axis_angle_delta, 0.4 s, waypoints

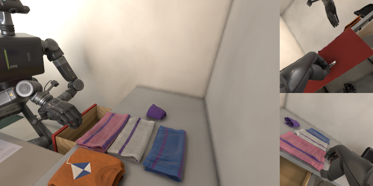R 633 -109 892, 31 19 -93, 93 15 34, 40, tips 15 20 124, 21 74 125, 4 75 125, -13 75 122, -27 77 109. L 424 39 692, 78 13 -62, -61 -8 -79, 0, tips 15 -46 123, 20 -53 125, 3 -49 124, -12 -54 121, -28 -59 110. Base. Camera 1110 -492 1304, -38 83 -40, 89 45 9

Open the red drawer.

right position: 0.0 0.0 0.0; thumb: 0.0 0.1 0.0; index: 0.0 0.0 0.0; middle: 0.0 0.0 0.0; ring: 0.0 -0.1 0.0; little: 0.0 0.0 0.0
left position: -1.3 -0.3 0.4; rotation: -0.82 -0.50 0.29 0.7; thumb: 0.6 -3.6 -2.3; index: -0.1 2.1 -1.0; middle: 0.1 0.7 -0.4; ring: 0.0 0.4 -0.2; little: 0.1 0.4 -0.1
base: 0.0 0.0 0.0
